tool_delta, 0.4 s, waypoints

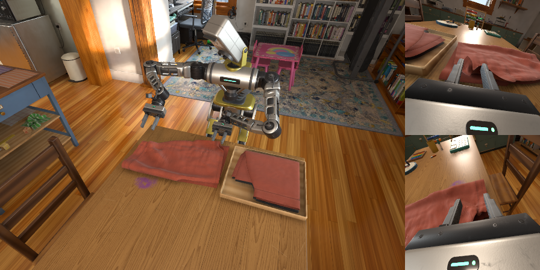R -281 708 883, -29 42 -86, -95 0 32, 51. L 83 797 874, -31 8 -95, -95 -1 31, 40. Base. Camera 840, 0 66 75, 100 0 0

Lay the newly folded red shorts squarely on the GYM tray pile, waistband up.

R500500500 L524500485500476501513 B500500500
